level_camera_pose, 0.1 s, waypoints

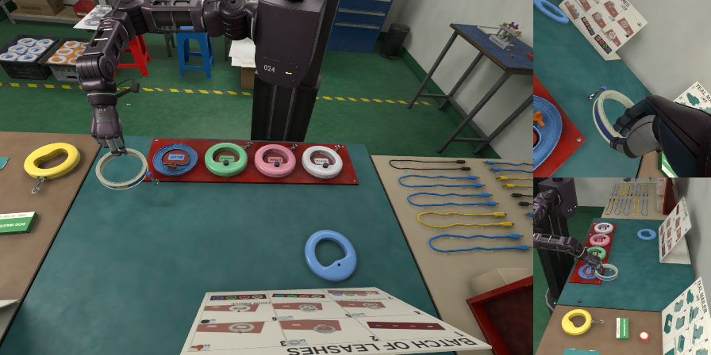R -347 522 497, 1 100 -4, 25 -4 -97, 6, tips 13 30 104, 20 48 106, 5 49 106, -8 34 48, -18 34 43. Base. Camera 648, 8 77 63, 100 -10 0
R413631374501600496525496403006t500500500i500500500m500500500r500500500l500500500 B500500500

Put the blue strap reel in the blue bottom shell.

R421631386505600494564492423000t501512496i499493498m500494497
